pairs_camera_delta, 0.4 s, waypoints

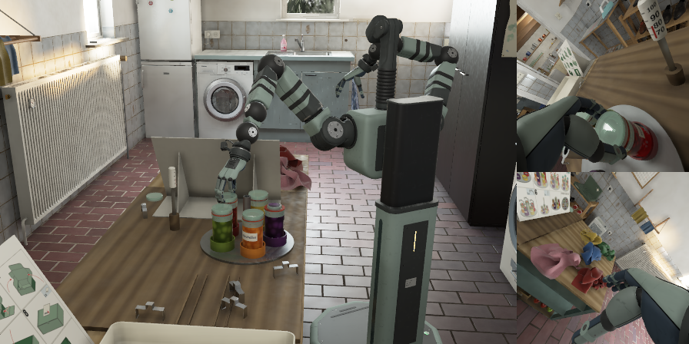R 370 -309 2181, 1 95 31, -97 -7 24, 81, tips 13 -10 103, 18 89 104, 3 90 105, -11 90 102. L -95 72 1629, -3 95 32, 48 -27 84, 53, tips 12 -5 105, 20 -70 105, 5 -71 105, -9 -36 47. Base. Camera 720, 0 -95 -31

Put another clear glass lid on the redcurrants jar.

R: position x=+1 y=+0 z=-1 rotation rx=+0.0 ry=+0.2 rz=+0.2 thumb thumb_x=+0 thumb_y=+0 thumb_z=+0 index index_x=+0 index_y=+0 index_z=+0 | L: position x=+0 y=+0 z=+0 rotation rx=+0.1 ry=+0.0 rz=+0.0 grip=+6 thumb thumb_x=+0 thumb_y=+4 thumb_z=+0 index index_x=+0 index_y=-4 index_z=+0 middle middle_x=+0 middle_y=-4 middle_z=+0 ring ring_x=+0 ring_y=+0 ring_z=+0 | base forward=+0 left=+0 turn_left=+0.0
